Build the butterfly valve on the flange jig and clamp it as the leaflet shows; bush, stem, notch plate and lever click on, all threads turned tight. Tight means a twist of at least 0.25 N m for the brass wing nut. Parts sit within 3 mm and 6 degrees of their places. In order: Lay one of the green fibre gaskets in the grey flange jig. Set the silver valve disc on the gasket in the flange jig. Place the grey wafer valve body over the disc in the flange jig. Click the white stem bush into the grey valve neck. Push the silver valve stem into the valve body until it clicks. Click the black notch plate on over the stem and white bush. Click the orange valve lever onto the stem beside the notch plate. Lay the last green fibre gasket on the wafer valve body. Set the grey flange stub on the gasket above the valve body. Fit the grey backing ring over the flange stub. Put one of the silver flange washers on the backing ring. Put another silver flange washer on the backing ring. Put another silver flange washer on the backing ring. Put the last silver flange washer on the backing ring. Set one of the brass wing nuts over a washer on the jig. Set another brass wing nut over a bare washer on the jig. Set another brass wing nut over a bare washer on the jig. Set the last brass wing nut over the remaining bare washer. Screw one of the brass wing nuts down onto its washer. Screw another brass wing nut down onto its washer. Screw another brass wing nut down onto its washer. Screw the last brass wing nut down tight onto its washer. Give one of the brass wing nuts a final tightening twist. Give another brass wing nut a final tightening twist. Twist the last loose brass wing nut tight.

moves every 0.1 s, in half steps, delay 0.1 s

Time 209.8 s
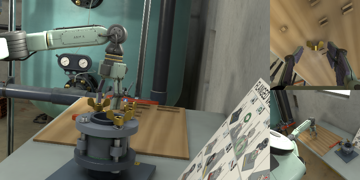C512 R483578567492599489582500443065e399533570

R507508511517506487500
R506518509516504490500
R503526505511502493500
R503530503505502497500
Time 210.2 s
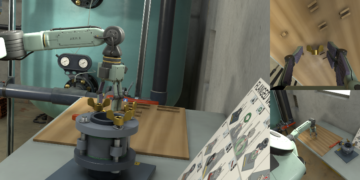C512 R484580568499600498580500440065e396533572

R500528502
R500518500
hold
hold
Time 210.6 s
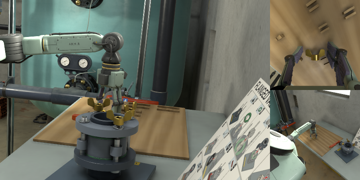C512 R485585569500600500580500440065e395536573

R500500500500500500480
R500500500
hold
hold
hold
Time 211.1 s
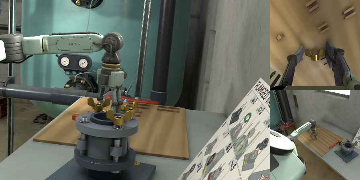C512 R485585569500600500580500440053e395536573

hold
hold
R500500500500500500490
hold
